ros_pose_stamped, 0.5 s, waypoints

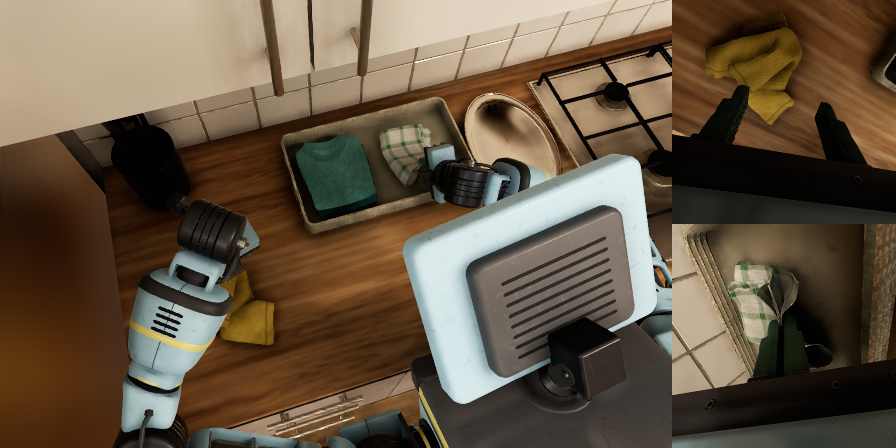R 630 -48 962, 69 -1 -72, -72 -1 -69, 3. L 463 403 1119, 20 6 -98, 28 -96 0, 67. Base. Camera 111 320 1944, 40 -13 -91, -29 -96 1
right_pose: {position: {x: 0.6296, y: -0.0482, z: 0.9621}, orientation: {x: -0.657, y: 0.655, z: -0.268, w: 0.260}}
right_gripper: {position: 0.0030}
left_pose: {position: {x: 0.4634, y: 0.4025, z: 1.1191}, orientation: {x: -0.985, y: -0.139, z: -0.101, w: 0.016}}
left_gripper: {position: 0.0671}
base: {forward: 0.0000, left: 0.0000, turn_left: 0.000}

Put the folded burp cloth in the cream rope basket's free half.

right_pose: {position: {x: 0.6263, y: -0.0672, z: 0.9383}, orientation: {x: -0.666, y: 0.663, z: -0.245, w: 0.238}}
right_gripper: {position: 0.0003}
left_pose: {position: {x: 0.4633, y: 0.4024, z: 1.1194}, orientation: {x: -0.985, y: -0.139, z: -0.101, w: 0.016}}
base: {forward: -0.0002, left: 0.0000, turn_left: 0.000}
